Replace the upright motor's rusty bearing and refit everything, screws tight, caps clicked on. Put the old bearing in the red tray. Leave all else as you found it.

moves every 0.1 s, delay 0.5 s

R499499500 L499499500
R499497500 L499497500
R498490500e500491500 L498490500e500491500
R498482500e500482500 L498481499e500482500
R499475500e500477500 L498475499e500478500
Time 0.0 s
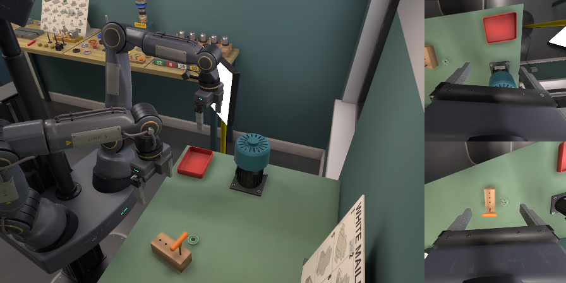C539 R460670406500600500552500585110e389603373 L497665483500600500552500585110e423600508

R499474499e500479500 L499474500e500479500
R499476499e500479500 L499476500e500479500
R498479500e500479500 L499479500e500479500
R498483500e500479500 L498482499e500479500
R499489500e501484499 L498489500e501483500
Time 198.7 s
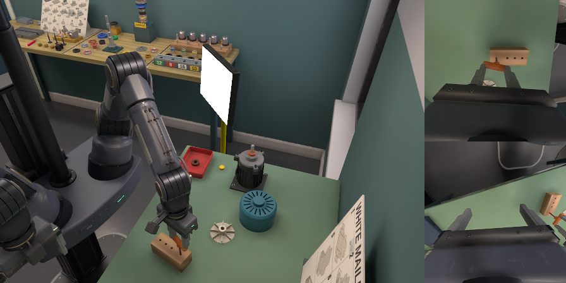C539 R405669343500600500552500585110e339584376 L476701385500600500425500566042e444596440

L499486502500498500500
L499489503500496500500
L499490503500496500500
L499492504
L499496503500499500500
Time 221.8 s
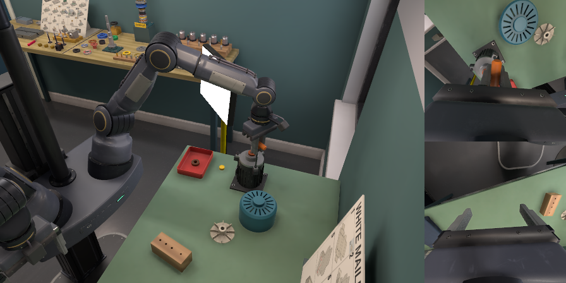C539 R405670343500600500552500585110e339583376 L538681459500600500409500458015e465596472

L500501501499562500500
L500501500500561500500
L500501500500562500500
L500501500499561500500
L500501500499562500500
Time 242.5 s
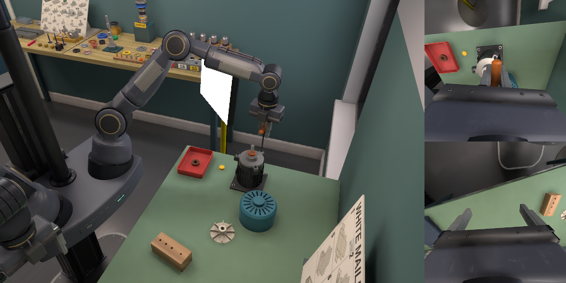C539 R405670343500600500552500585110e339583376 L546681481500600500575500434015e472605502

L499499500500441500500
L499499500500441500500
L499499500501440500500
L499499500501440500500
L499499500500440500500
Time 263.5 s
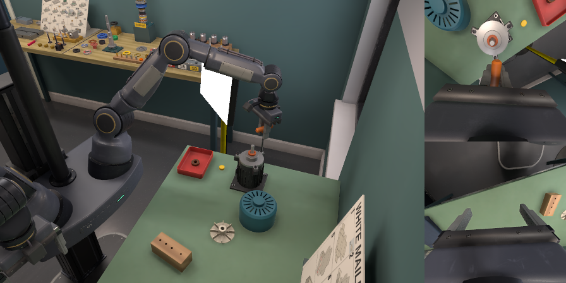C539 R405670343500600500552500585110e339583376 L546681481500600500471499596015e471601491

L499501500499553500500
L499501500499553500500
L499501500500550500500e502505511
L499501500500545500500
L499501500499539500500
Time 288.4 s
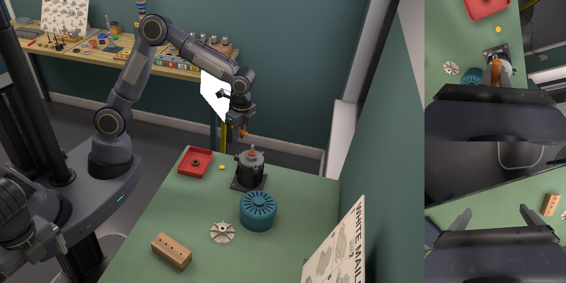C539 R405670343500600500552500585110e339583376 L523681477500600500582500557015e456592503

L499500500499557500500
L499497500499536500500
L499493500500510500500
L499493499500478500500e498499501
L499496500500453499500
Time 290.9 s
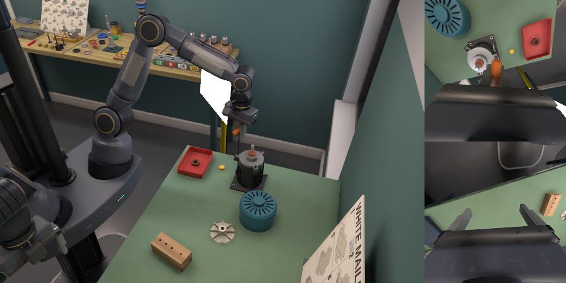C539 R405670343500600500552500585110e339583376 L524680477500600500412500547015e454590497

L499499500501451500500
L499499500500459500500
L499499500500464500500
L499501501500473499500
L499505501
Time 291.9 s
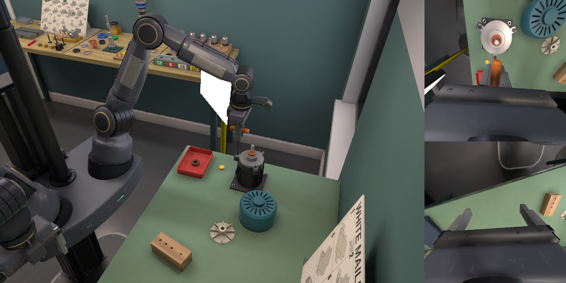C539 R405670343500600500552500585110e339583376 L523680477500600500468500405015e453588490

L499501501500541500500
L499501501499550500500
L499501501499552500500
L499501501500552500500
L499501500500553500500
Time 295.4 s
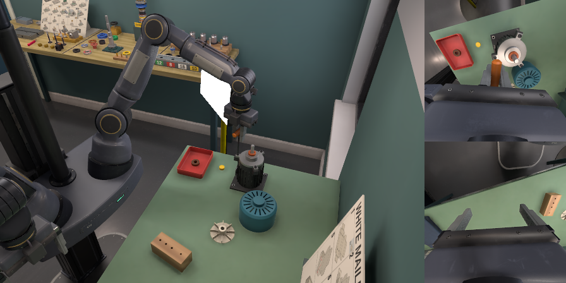C539 R405670343500600500552500585110e339583376 L523682477500600500572500431015e457594506

hold
hold
L499495500
L499490500
L499487500
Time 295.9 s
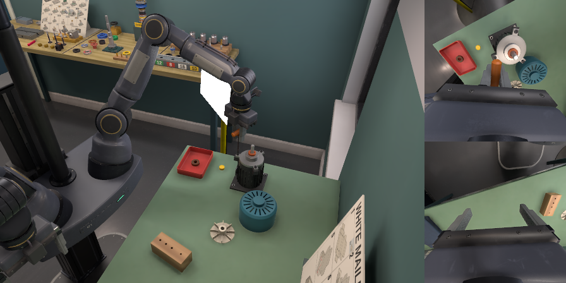C539 R405670343500600500552500585110e339583376 L523682477500600501568501426015e457594506

L499484501
L499476501
L498471499
L495474493500499500500
L491484484
L485495471500498500500
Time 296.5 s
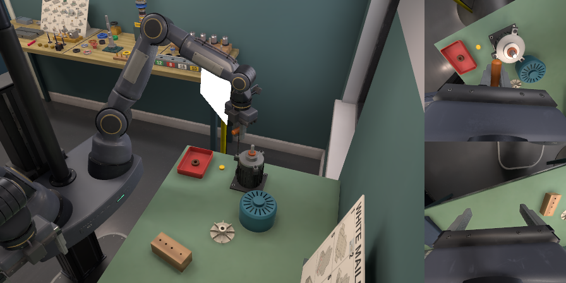C539 R405670343500600500552500585110e339583376 L523678477500600500568500426015e455593506

L478504460500498500500
L474510454500497500500
L474513454499497500500
L474514454499497500500
L475514454
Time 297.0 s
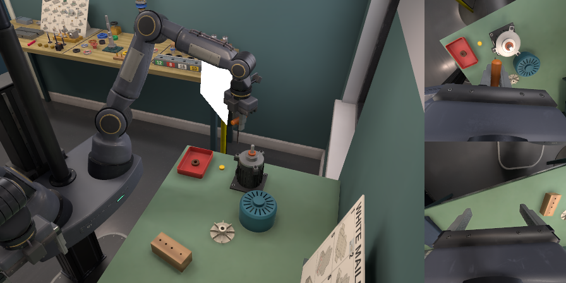C539 R405670343500600500552500585110e339583376 L522667474500600501568500427015e452591505

L475514454500498500500
L475514454500497500500
L475513455499497500500
L475514455499497500500
L476514455499497500500
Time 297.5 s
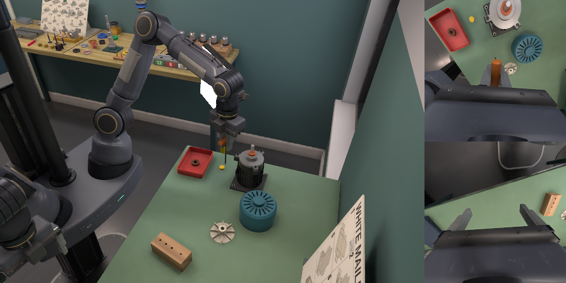C539 R405670343500600500552500585110e339583376 L508673448500600500572500431015e455590498

L475514454500497500500
L475514455500497499500
L475514454
L475514455499498500500e511513464
L477513457499497500500
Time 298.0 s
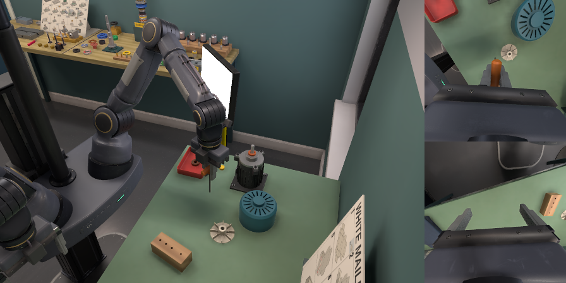C539 R405670343500600500552500585110e339583376 L495681423500600500576500435015e462593486

L479512461499497500500
L483511469
L488510480499499500500
L494508491
L498505498
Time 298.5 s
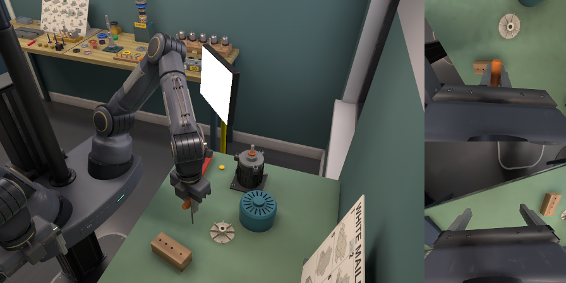C539 R405670343500600500552500585110e339583376 L483688400501600500578500438015e467598470

hold
hold
hold
L499499501
hold
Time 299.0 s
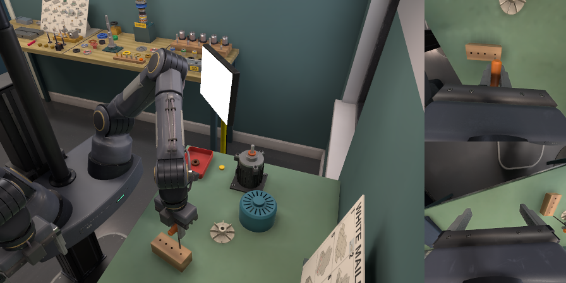C539 R405670343500600500552500585110e339583376 L476695386501600500580499441015e468603456

L500503501
L501509502
L501512502501500500500
L500511502
L499507501
L499504501
hold
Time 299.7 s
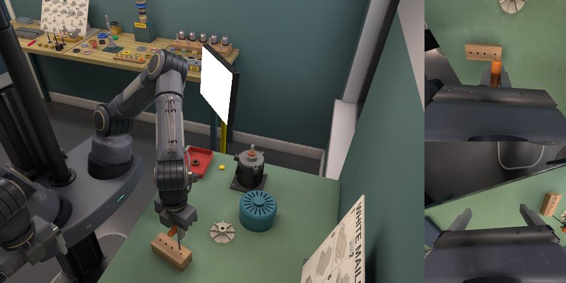C539 R405670343500600500552500585110e339583376 L476696386501600499580499440015e468603456

hold
hold
hold
hold
hold
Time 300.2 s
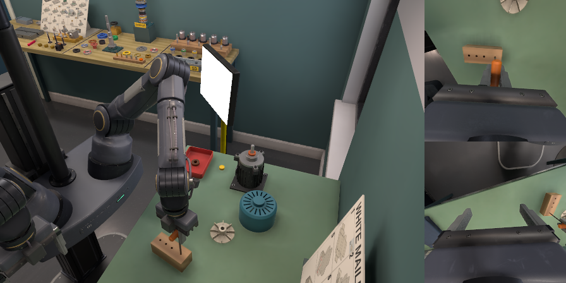C539 R405670343500600500552500585110e339583376 L476701386500600500580500440015e470605454

L500499502
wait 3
L499501501
L499502501
L499504501
L500505501499500501500
hold
hold
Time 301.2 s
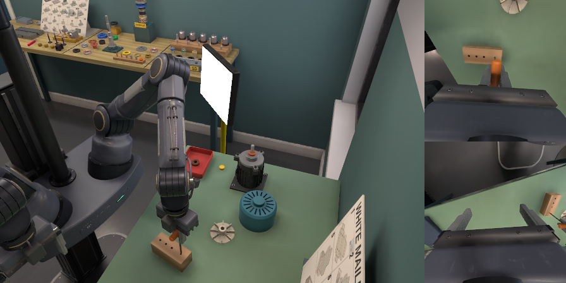C539 R405670343500600500552500585110e339583376 L476701386500600500580500440015e470605455

L499499501
hold
L499500501
L499506501
L500512501
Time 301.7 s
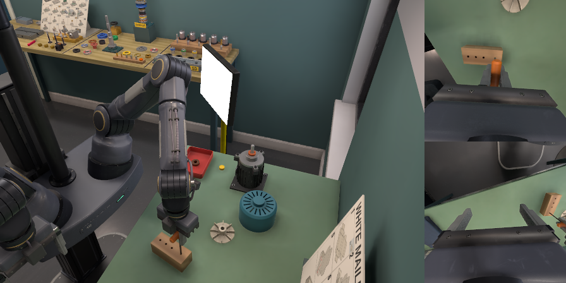C539 R405670343500600500552500585110e339583376 L476703386499600500580500441015e471606455

L500517501
L500519501
L499514501
L499509501
hold
hold
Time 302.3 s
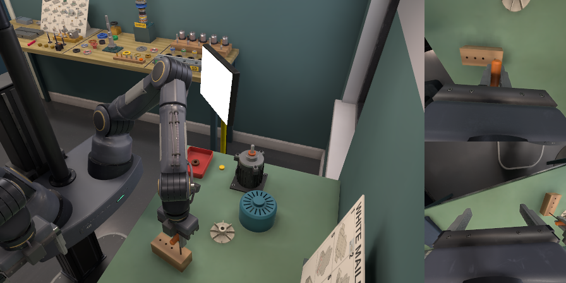C539 R405670343500600500552500585110e339583376 L476707386499600500580500441015e471607454

hold
L500499501500499500525
hold
hold
hold
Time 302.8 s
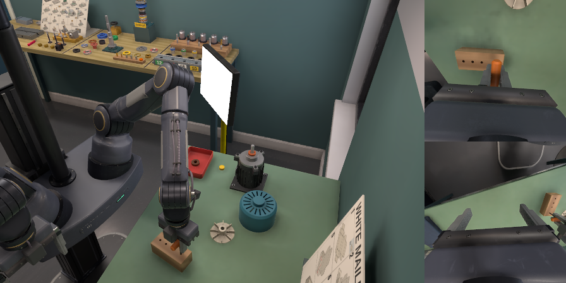C539 R405670343500600500552500585110e339583376 L476713386500600500580500440015e472610451

hold
hold
hold
hold
L499492501
L499482501
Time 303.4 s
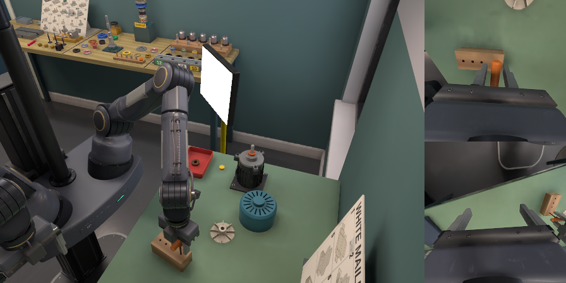C539 R405670343500600500552500585110e339583376 L476712386499600500581500441040e472609451

L499470501
L500464501
L503468503500494500500
L506478507500485500500
L512490512500473500500
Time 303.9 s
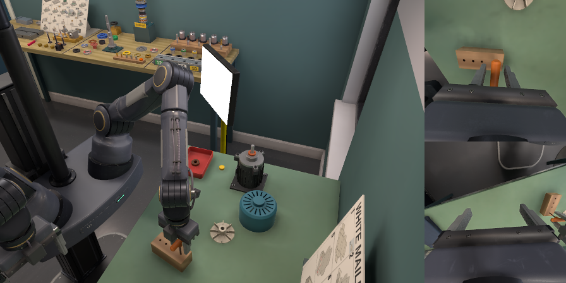C539 R405670343500600500552500585110e339583376 L476709386500600500581500441040e472608452

L517498516501463500500
L520502518500457500500
L521502518500454500500
L521502519500454500500
L520504518500457499500e499498505
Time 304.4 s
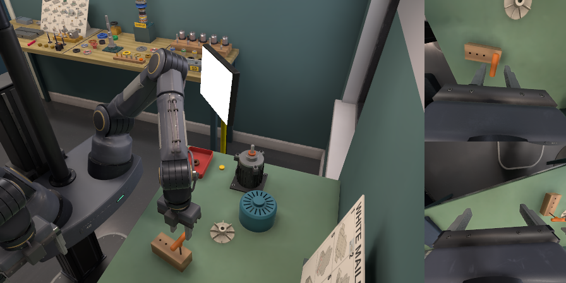C539 R405670343500600500552500585110e339583376 L479696389500600499592500460040e468602458

L519511518500458500500
L519518518500457500500
L520523518500454500500
L520524519500454500500
L522525520500452500500
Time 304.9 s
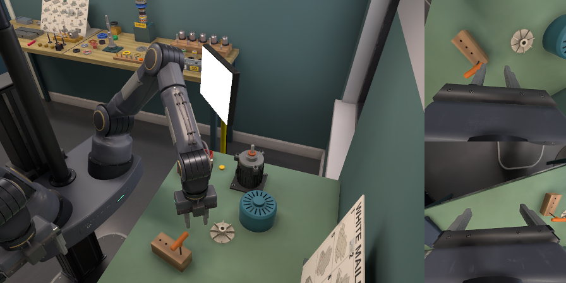C539 R405670343500600500552500585110e339583376 L490698398500600500592500540040e466599461

L521525519500453500500
L518523516500458500500
L515520513500467499500
L509516509500480499500
L503512505500491500500
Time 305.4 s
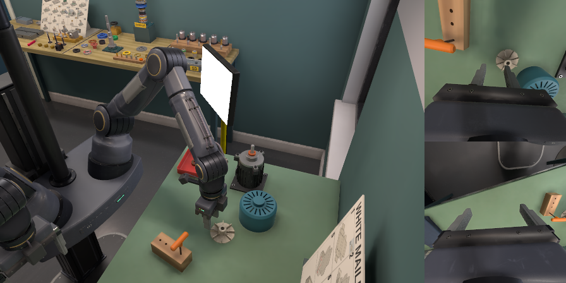C539 R405670343500600500552500585110e339583376 L502709408500600500531500595040e468601459

L500506502
hold
hold
hold
hold
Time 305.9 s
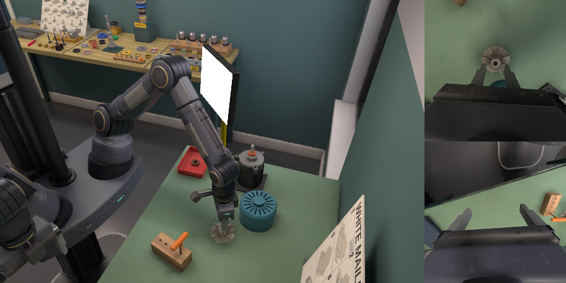C539 R405670343500600500552500585110e339583376 L508720413500600500480500598040e471606455

L500505501
L500511501
L500515501
L500514500
L499511501
L499507501
L499503501
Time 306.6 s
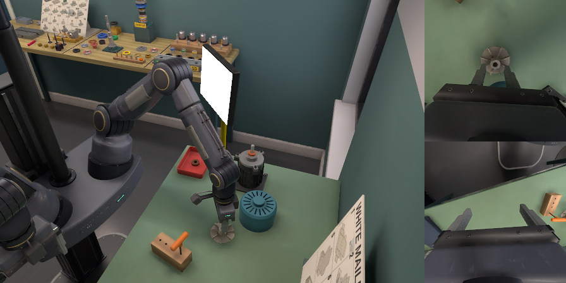C539 R405670343500600500552500585110e339583376 L508723414500600500480500598040e472608454

hold
hold
hold
L499499500500500499460
hold
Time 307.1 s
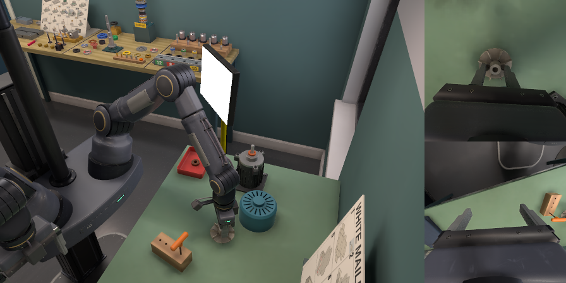C539 R405670343500600500552500585110e339583376 L508728414500600500480500598040e473610452

L500499500500501500500
L500499500
hold
hold
hold
hold
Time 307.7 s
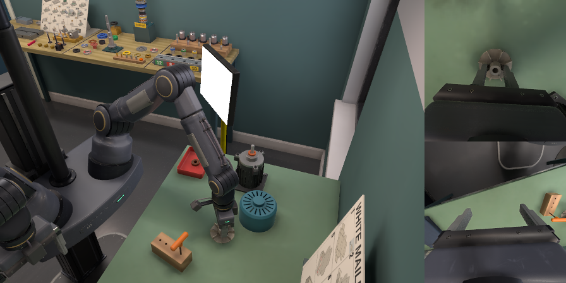C539 R405670343500600500552500585110e339583376 L508728413501600500481500598025e473610452

L499494501
L500486502
L501474505
L503464508500501500500
L505455512
L507453515500502500500
L508458518500502500500
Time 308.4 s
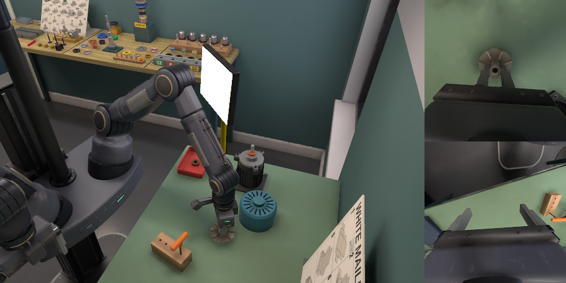C539 R405670343500600500552500585110e339583376 L508726413500600500481500598025e473610452

L509466522500502500500
L513470530500504500500
L516473537500505500500
L518475541500505500500
L518475541501505500500
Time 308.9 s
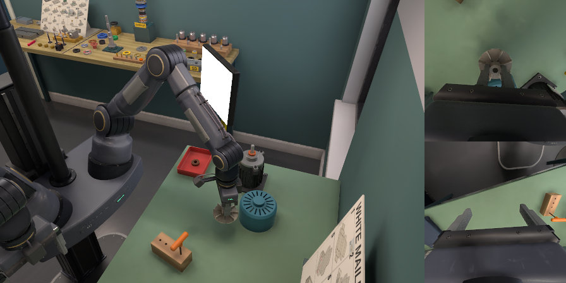C539 R405670343500600500552500585110e339583376 L511704420501600500484500599025e466598464

L518474541501505500500
L518474540500505500500
L518474541500505500500
L517477540500505500500
L518484541500505500500
